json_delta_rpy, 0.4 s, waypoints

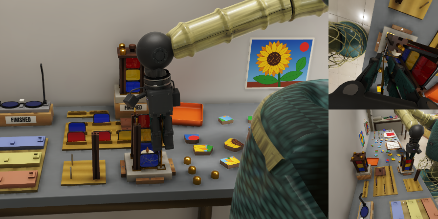R 521 195 901, -1 -10 -99, 100 -4 0, 17. Base. Camera -481 383 1426, 90 -17 -40, -17 -98 3

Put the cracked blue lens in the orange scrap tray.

{"arm": {"position": {"x": 0.1, "y": 0.0, "z": -18.8}, "rotation": {"roll": 0.0, "pitch": 0.0, "yaw": 0.5}}, "base": {"forward": 0.7, "left": 0.0, "turn_left": 0.0}}
